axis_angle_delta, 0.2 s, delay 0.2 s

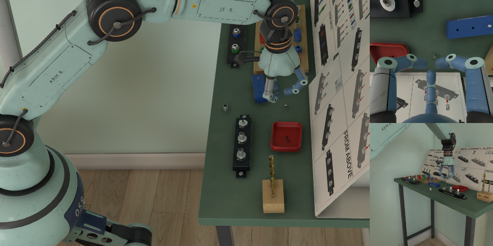R 575 179 59, 1 0 -100, 53 85 1, 16, tips 0 -16 132, 14 8 132, -14 8 132. Camera 552 -797 958, -16 70 -70, 99 8 -15

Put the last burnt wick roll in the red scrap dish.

position: -6.1 -4.0 0.8; rotation: -0.25 0.96 -0.10 0.2; gripper: 1.6; thumb: 0.0 0.0 0.0; index: 0.0 0.0 0.0; middle: 0.0 0.1 0.0
